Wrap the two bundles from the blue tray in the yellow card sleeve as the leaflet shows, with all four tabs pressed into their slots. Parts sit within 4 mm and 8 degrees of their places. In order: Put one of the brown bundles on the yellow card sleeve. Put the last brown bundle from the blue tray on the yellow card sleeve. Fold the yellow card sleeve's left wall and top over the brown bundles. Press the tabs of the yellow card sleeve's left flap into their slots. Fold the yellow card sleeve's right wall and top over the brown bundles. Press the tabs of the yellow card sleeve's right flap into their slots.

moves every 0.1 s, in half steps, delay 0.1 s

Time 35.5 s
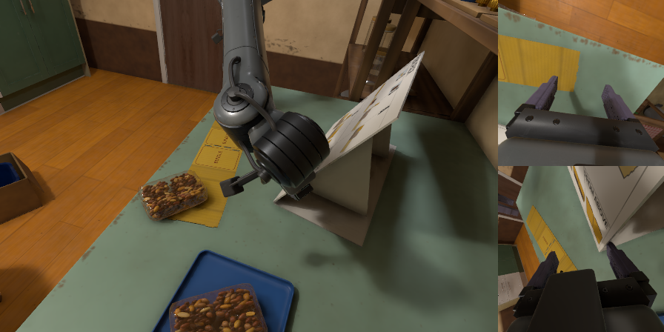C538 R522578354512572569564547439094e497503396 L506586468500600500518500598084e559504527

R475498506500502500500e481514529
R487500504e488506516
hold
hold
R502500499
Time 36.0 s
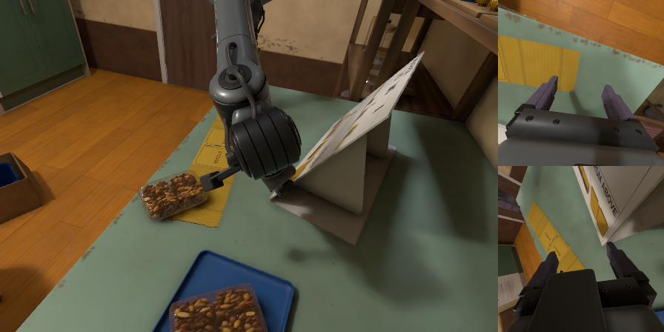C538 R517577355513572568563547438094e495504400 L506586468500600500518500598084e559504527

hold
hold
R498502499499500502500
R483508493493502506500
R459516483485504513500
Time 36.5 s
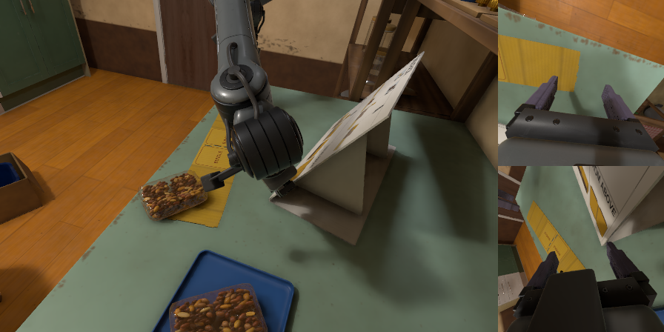C538 R517578354512573568563547438094e495505399 L506586468500600500518500598084e559504527

R433526470475506520500
R412530457464508525500e446516516
R400528451456508528500e435516520
R397520447452508527500e418514525
R400508451450506521500e407510530
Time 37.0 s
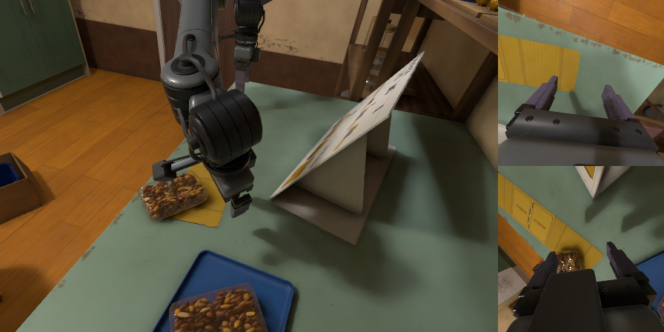C538 R495584344498591541549537421094e482508403 L506586468500600500518500598084e559504527

R413496461452504512500e402504534
R433488478456500505500e400498534
R452482500464496498500e401492532
R468480524477494494500e409486529
R481482541487492491500e418480525
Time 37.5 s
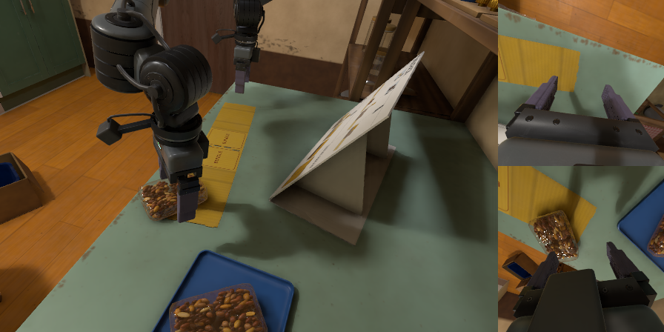C538 R475581339492600500547504412094e450508413 L506586468500600500518500598084e559504527

R488484552495492489500e429478521
R489486555501492489500e444482517
R493490548506494492500e461486510
R497496532e478490504
R500498515503498497500
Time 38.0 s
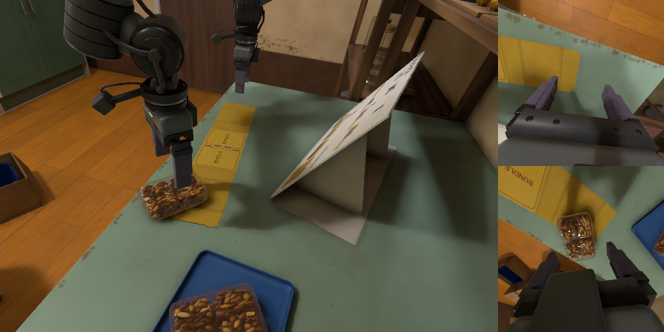C538 R473578351499600499553500415094e436503417 L506586468500600500518500598084e559504527

hold
hold
hold
R500504500
R498518499
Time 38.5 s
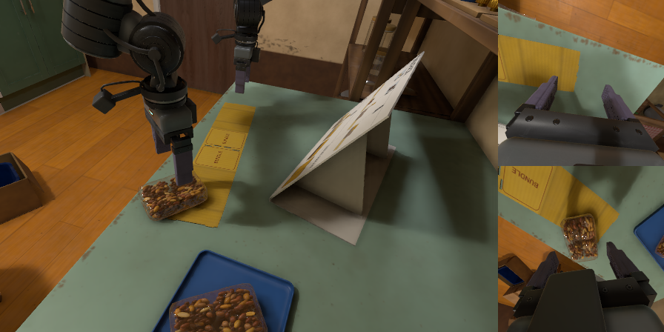C538 R473578352500600500554500416094e435503418 L506586468500600500518500598084e559504527

R497534497500498500500
R495546497501496502500
R497552497498496501500
R498550499
R498544499
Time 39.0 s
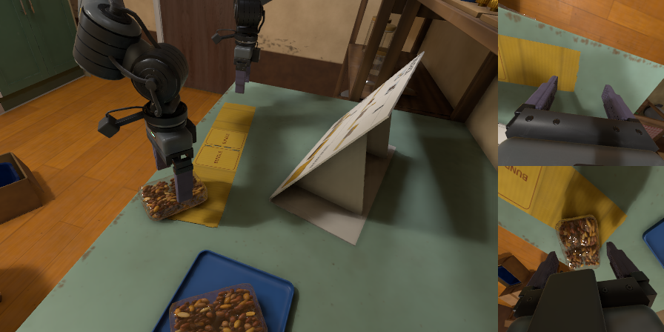C538 R472589352500600500555500417094e430501415 L506586468500600500518500598084e559504527

R499536498500500500500
R502528499
hold
R498504501
hold
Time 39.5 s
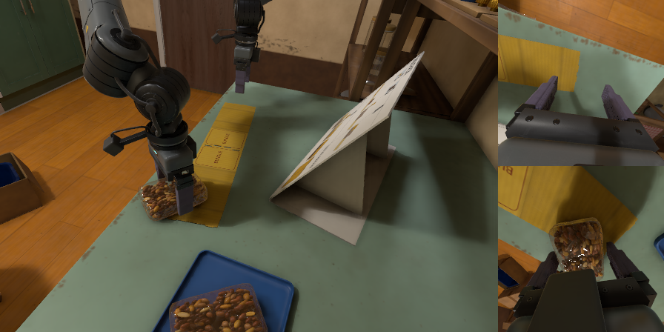C538 R472596352500600500556500417094e429500412 L506586468500600500518500598084e559504527

R500500500500500500497
hold
hold
hold
R500500500500500500497
hold
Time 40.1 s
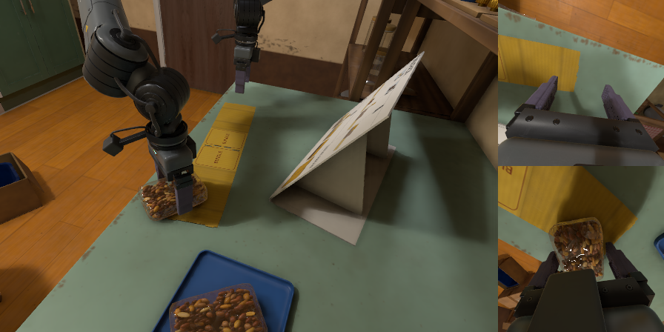C538 R472596352500600500556500417088e429500412 L506586468500600500518500598084e559504527

R500500500500500500497
hold
R500500500500500500497
hold
R500500500500500500497
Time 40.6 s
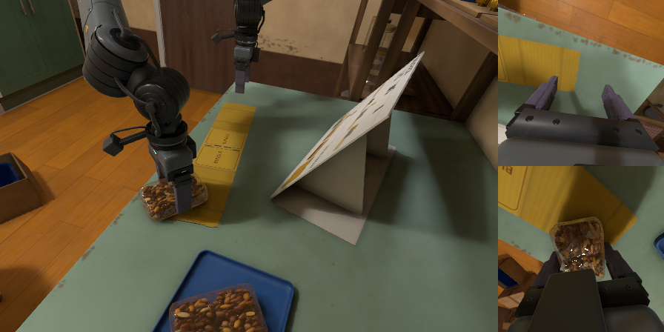C538 R472596352500600500556500417081e429500412 L506586468500600500518500598084e559504527

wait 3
R502480506
R503458511
R508446521e507504538
R514444533500506500500
R521458550500518500500
